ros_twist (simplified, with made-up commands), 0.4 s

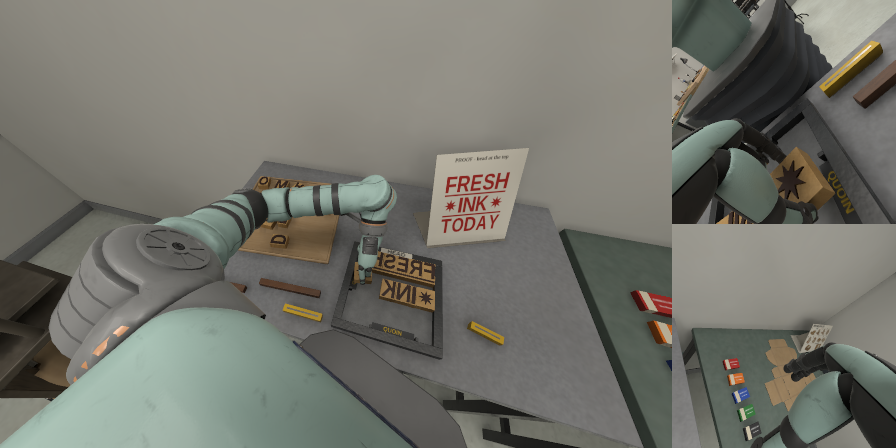R 399 -304 1460, 0 0 -100, 77 -64 0, 81, tips 13 -10 103, 18 89 104, 3 90 105. L 321 148 943, -1 0 -100, 87 50 -1, 29, tips 13 -10 104, 13 -67 105, 6 -37 53. Base. Head 35 50. Camera 73 44 1473, 49 37 -78, 58 -81 -2

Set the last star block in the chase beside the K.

right_twist: {linear: {x: 0.000, y: -0.002, z: 0.000}, angular: {x: 0.00, y: 0.00, z: 0.00}}
right_gripper: {position: 0.081}
right_thumb: {thumb_x: 0.000, thumb_y: 0.000, thumb_z: 0.000}
right_index: {index_x: 0.000, index_y: 0.000, index_z: 0.000}
right_middle: {middle_x: 0.000, middle_y: 0.000, middle_z: 0.000}
left_twist: {linear: {x: -0.007, y: -0.067, z: -0.007}, angular: {x: 0.00, y: 0.00, z: -0.41}}
left_gripper: {position: 0.014}
left_thumb: {thumb_x: 0.000, thumb_y: 0.000, thumb_z: 0.000}
left_index: {index_x: 0.000, index_y: 0.000, index_z: 0.000}
left_middle: {middle_x: 0.000, middle_y: 0.000, middle_z: 0.000}
cmd_vel: {linear: {x: 0.000, y: 0.000}, angular: {z: 0.000}}
head: {pan: 0.00, tilt: 0.00}
